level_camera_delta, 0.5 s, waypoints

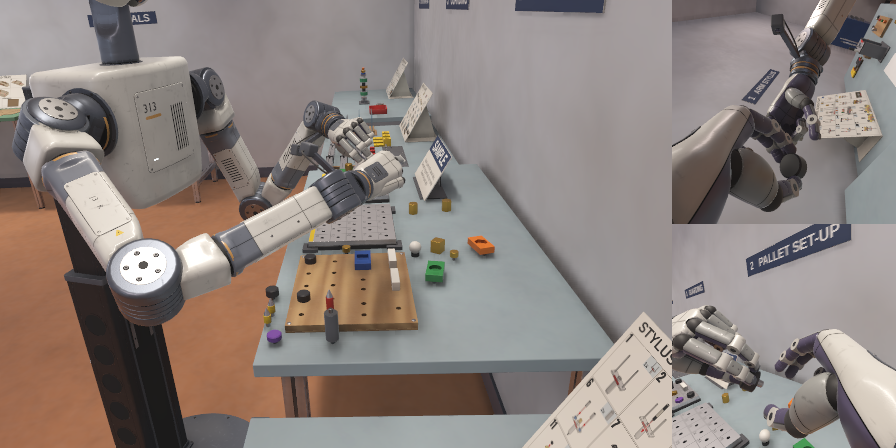R 68 323 1006, 6 51 86, 81 -53 26, 39, tips 15 20 124, 24 74 126, 6 74 125, -10 40 66, -22 39 59. L 54 313 1061, 63 61 -48, 9 55 83, 23, tips 15 -25 124, 24 -63 126, 6 -62 125, -10 -42 56, -22 -42 51. Base. Camera 589, -2 39 92, 100 5 0

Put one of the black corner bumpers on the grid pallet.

R420490410469493492500t499500500i499500500m500501500r500500500l500500500 L490520570506484534485t502484496i498510497m500506498r500500500l500500500 B500500500
